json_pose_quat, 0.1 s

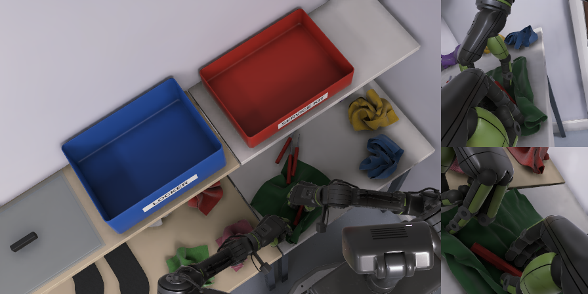R 364 -42 17, 0 0 -100, 83 56 0, 16, tips 15 31 124, 21 62 125, 4 62 125, -12 63 122, -28 65 109. L 317 39 11, -20 -45 -87, -31 87 -38, 0, tips 21 -44 80, 17 -48 124, 7 -44 75, -10 -40 66, -22 -38 60. Base. Camera -57 321 1932, 36 -13 -92, -55 -83 -10
{"right": {"position": [0.364, -0.042, 0.017], "rotation": [0.001, 0.466, 0.885, -0.001], "gripper": 0.016, "thumb": [0.015, 0.031, 0.124], "index": [0.021, 0.062, 0.125], "middle": [0.004, 0.062, 0.125], "ring": [-0.012, 0.063, 0.122], "little": [-0.028, 0.065, 0.109]}, "left": {"position": [0.317, 0.039, 0.011], "rotation": [0.133, 0.132, -0.958, 0.216], "gripper": 0.000, "thumb": [0.021, -0.044, 0.080], "index": [0.017, -0.048, 0.124], "middle": [0.007, -0.044, 0.075], "ring": [-0.010, -0.040, 0.066], "little": [-0.022, -0.038, 0.060]}, "base": [0.000, 0.000, 0.000]}

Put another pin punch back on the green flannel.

{"right": {"position": [0.364, -0.042, 0.024], "rotation": [0.005, 0.466, 0.885, 0.000], "gripper": 0.020, "thumb": [0.015, 0.029, 0.124], "index": [0.021, 0.064, 0.125], "middle": [0.004, 0.064, 0.125], "ring": [-0.012, 0.065, 0.122], "little": [-0.028, 0.066, 0.109]}, "left": {"thumb": [0.022, -0.044, 0.080], "middle": [0.006, -0.043, 0.075]}}
